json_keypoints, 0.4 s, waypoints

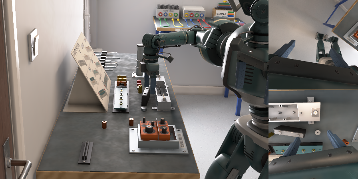R 252 -423 102, 0 1 -100, 13 99 1, 86. L 283 305 346, 0 0 -100, 0 -100 0, 110. Base. Camera 931 1109 696, -35 -87 -34, -93 36 3
{"right": {"points": [252.0, -424.6, 222.4, 244.8, -476.0, 101.9, 259.0, -371.0, 102.9]}, "left": {"points": [283.3, 305.6, 465.9, 283.3, 240.5, 345.9, 283.3, 370.5, 345.8]}, "base": [0.0, 0.0, 0.000]}

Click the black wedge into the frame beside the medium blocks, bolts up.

{"right": {"points": [225.9, -513.5, 217.9, 194.9, -564.1, 97.9, 255.3, -461.9, 97.9]}, "left": {"points": [283.2, 305.4, 465.7, 283.3, 240.4, 345.7, 283.3, 370.4, 345.7]}}
